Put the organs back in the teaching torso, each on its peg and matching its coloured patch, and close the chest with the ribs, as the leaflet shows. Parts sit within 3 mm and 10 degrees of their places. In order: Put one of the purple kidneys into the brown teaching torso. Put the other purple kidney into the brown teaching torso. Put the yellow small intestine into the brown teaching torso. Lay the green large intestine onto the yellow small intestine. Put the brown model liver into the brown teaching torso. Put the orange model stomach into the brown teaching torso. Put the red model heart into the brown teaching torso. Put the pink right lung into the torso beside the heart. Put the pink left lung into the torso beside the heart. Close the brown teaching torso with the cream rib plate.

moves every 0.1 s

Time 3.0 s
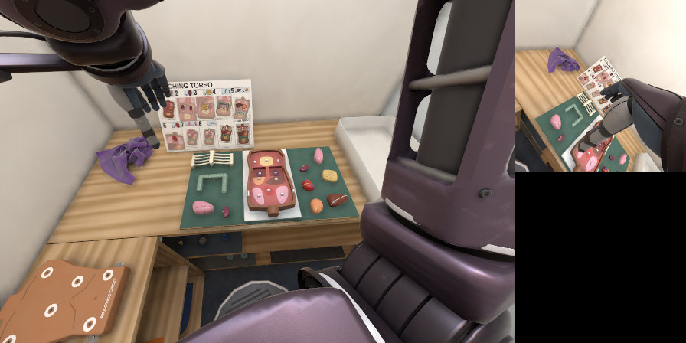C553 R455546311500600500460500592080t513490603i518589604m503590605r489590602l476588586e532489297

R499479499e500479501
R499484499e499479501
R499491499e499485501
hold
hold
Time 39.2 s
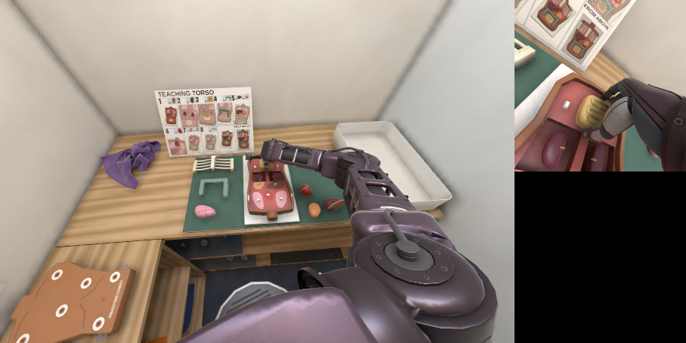C553 R508655381499600500509500600035t513506605i513572606m506537556r492534550l482534546e557588317

R500505499
hold
hold
hold
Rt499505500i500496500r500501499
R499499499t500502500i500498500r500500499
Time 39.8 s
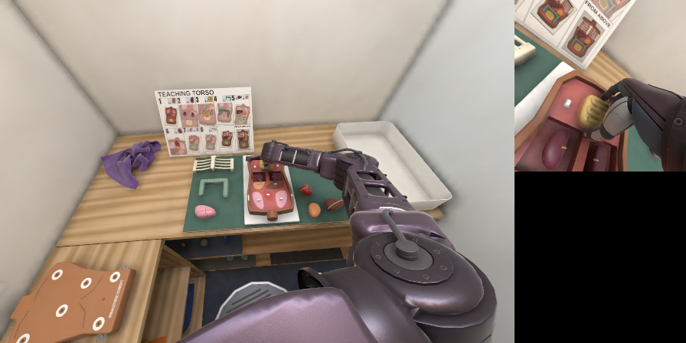C553 R508656381499600500509500600035t513506605i513571606m506537556r492535550l482534546e556589317

R499498499t500499500i500501500r500499500
R499496499t500497500i500503500r500500501
R499487499t500496500i500503500e504491503
R496479497500499500500
R480479492500498500500t500499500i500503500m500500502r500500502l500500501
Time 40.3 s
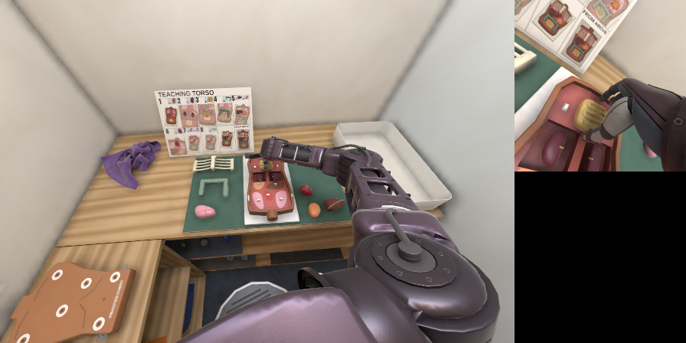C553 R507651380499600500508500600041t512502605i513575606m506537556r492535551l482534546e558586318

R461484486499496500500m500500504r500499502l500499502
R447491482500495499500m500500505r500499503l500499502
R443496480500495499500l500499502
R443499480500495500500t500499500r500500502l500499502e462506505
R444499481500495500500m500500501e461504504
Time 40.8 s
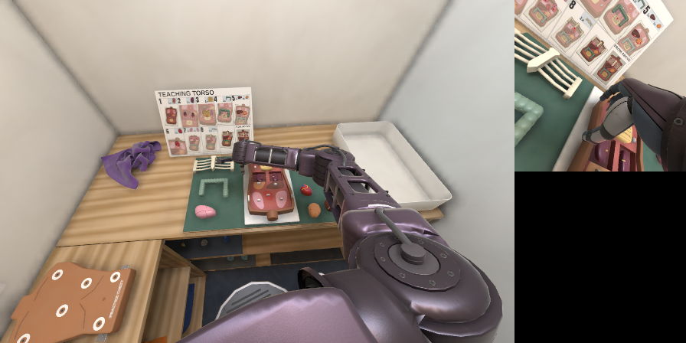C553 R481648372499600500500500600042t512502605i513577606m506537561r492534554l482533549e544589321

R447500481500495500500r500500501l500500501e460504502
R450500482500495500500l500500501
R458502485500496500500
R468506488500497500500
R482509492500498500500
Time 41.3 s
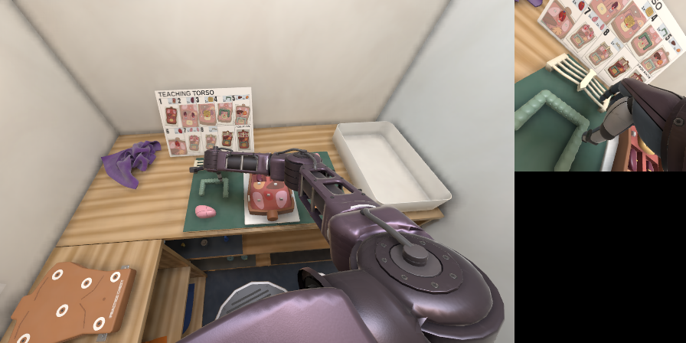C553 R461649365500600499493501600043t512501605i513577606m506537562r492534555l482532550e526591320

R493510496
R499508499
R500506499
hold
hold
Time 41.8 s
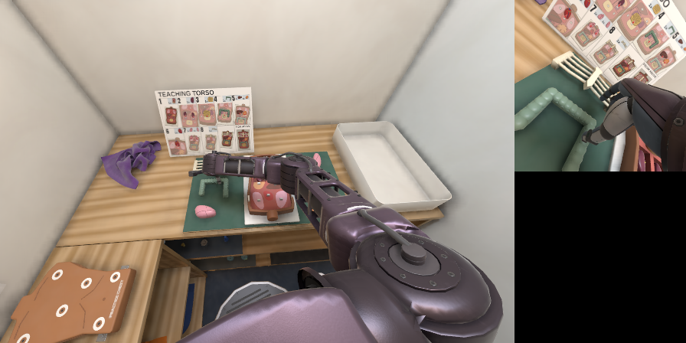C553 R459653364500600499492501600043t512501605i513577606m506537562r492534555l482532550e524593319

hold
R501503500501500500500t500511500i500489500
R501507500
R501514500t500510500i499490500
R500518500t500508500
R500521499t500502500i500498500
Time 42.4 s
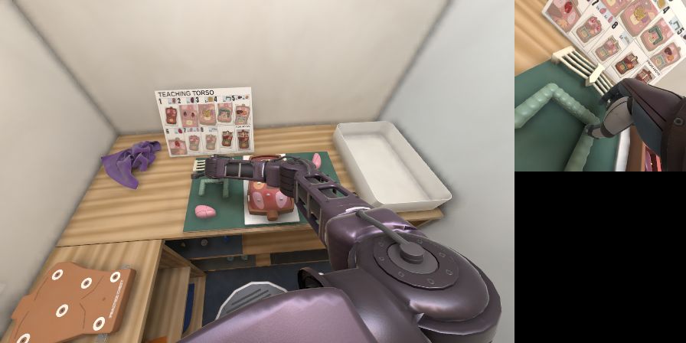C553 R459658365500600500492500600025t512513605i512565606m506537562r492534555l482532550e522595317

R499519499t501502499i501494499m500500499l500501499
R499514499501501500500t500502500i500497500m499500500l500501500
R499507499t500503500i500496500
R500503499t500506499i500494499m500500498r500500498l501500499
R500500499t500501500i500501500m500500501r500500501l501500500
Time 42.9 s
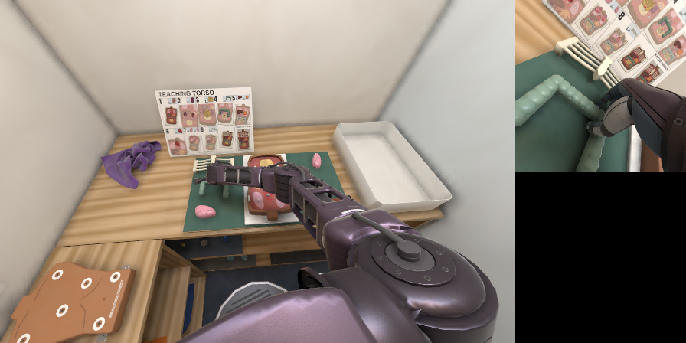C553 R459665365500600500493500600018t513517604i513560605m505536561r492534555l482533549e520597315

Ri500502500r500500501
hold
hold
Rt500505500i500495500
hold
Rt500505500i500495500
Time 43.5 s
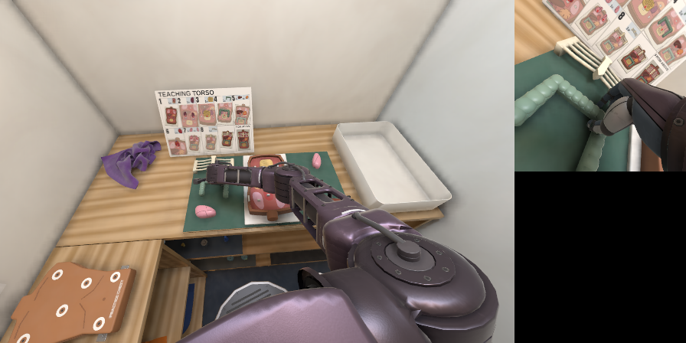C553 R459665365500600501493499600014t513520604i513558605m505536562r492534556l483533550e520597315

Rt500504500i500495500
Rt500504500i500495500
Rt500504500i500495500
Rt500502499i500497499
Rt500509497i501490497m500500498r500500498l500500499
Rt501516495i502484494m500500497l500500498
Rt502518494i503483494r500500497
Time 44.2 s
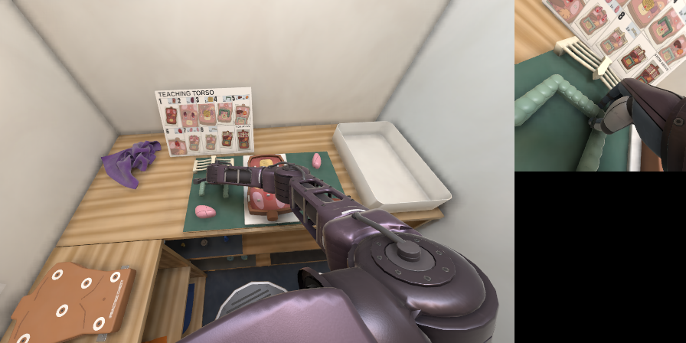C553 R459665365500600501493499600008t513524604i513553605m505537561r492534554l482533549e520597315

R500493498t502518494i503483494m500500497l500500498
R500482498r500500498l500500498e507491508
R500471499500497500500m500500497r500500498
R499464499500492500500r500500498l500500498
R502466499500485500500
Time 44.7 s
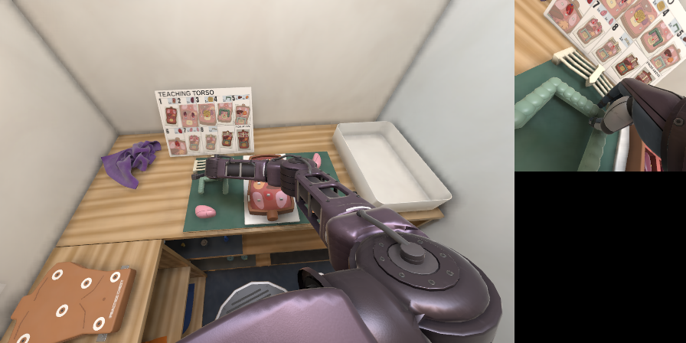C553 R460657365500600501491499600007t513525604i513553605m505537557r492533551l482533546e525593319

R505471498500477500500m500500498r500500498l500501498
R510478496499472500500
R515484495499471500500e536482508
R520487494500470500500m500500498r499501499l500501499e538482506
R523491493500470500500e536482504
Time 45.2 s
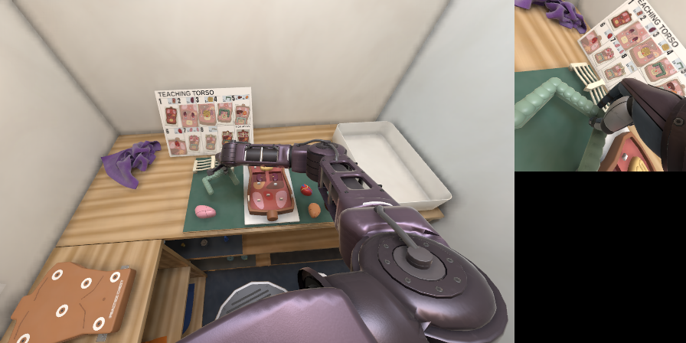C553 R465644363500600500446500584007t513525604i513553605m505537555r492534549l482535544e541585323

R525494492500470500500
R527497492499470500500m500501499r500501499l500500499
R529498492499470500500
R532499492499470500500
R536500491500470500500
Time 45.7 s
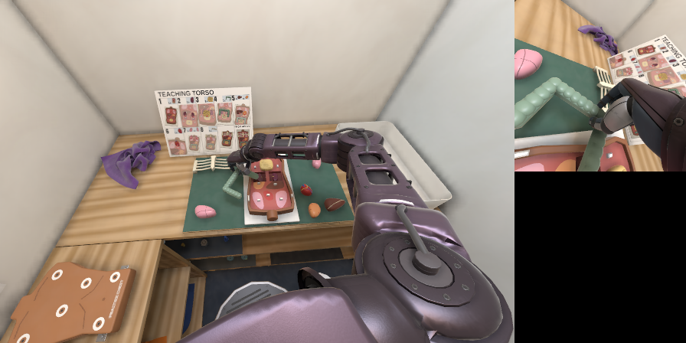C553 R478643360500600500413500550008t513525604i513553605m505538553r492535548l482535543e557576323

R540500490500472500500
R541500489500477500500
R539501489500483500500r500501499
R532504490499490500500
R523508493
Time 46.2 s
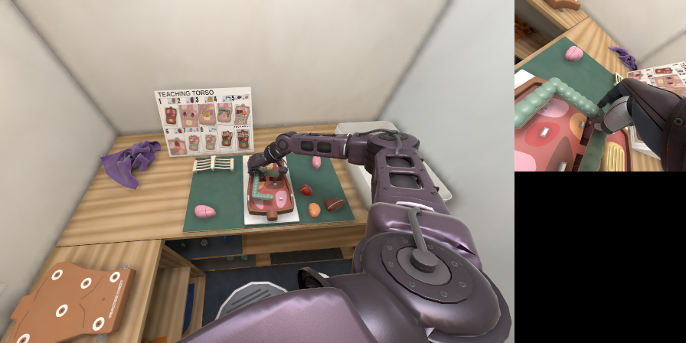C553 R499644355500600500401500511008t513525604i513553605m505538553r492536547l482535543e570574317

R513507496500499499500
R505504498
hold
hold
hold
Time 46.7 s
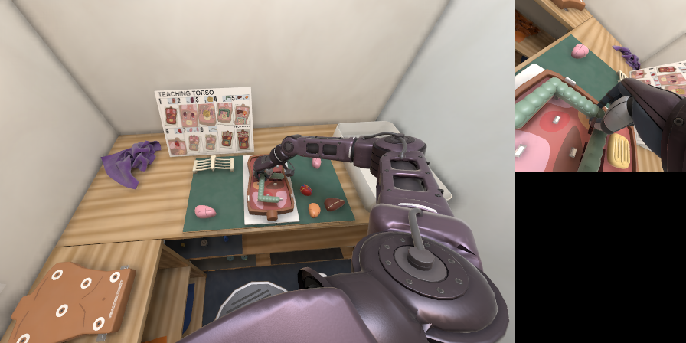C553 R502646354500600500401500511008t513525604i513553605m505538553r492536547l482535543e572574316

B501499504
B505497517
B511494534
B516491551
B520489564
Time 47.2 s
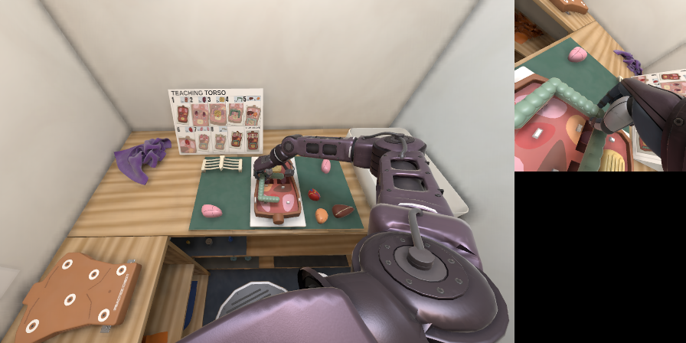C553 R502646355500600500401500511008t513525604i513553605m505538553r492536547l482535543e572574317

R499501501 B522488570
B522488569
B520488564
B516490553
B511493537
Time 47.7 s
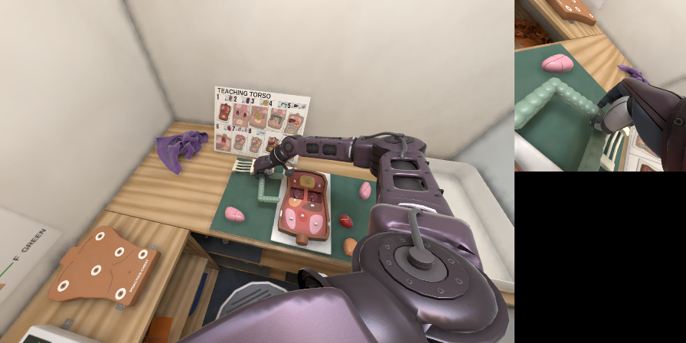C553 R502646354501600500401501511008t513525604i513553605m505538553r492536547l482535543e572574315

B506497518
hold
hold
hold
hold
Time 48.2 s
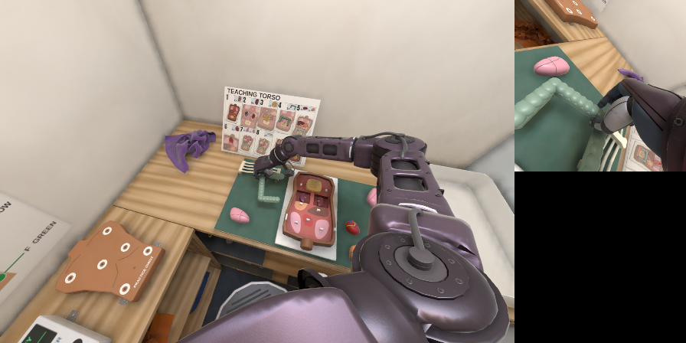C553 R502646354500600500401500511008t513525604i513553605m505538553r492536547l482535543e572574316

hold
hold
hold
R502497498500495500500
R505495497500488500500
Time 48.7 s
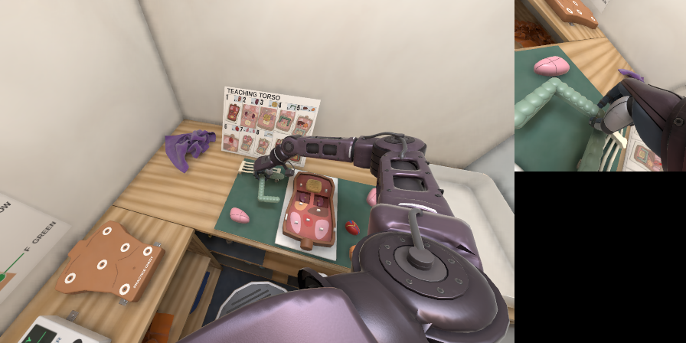C553 R502646354500600500401500510008t513525604i513553605m505538553r492536547l482535543e572574316

R510495496500482500500
R513496496500478500500
R516497495500474500500
R517497494500472500500
R519498494500472500500
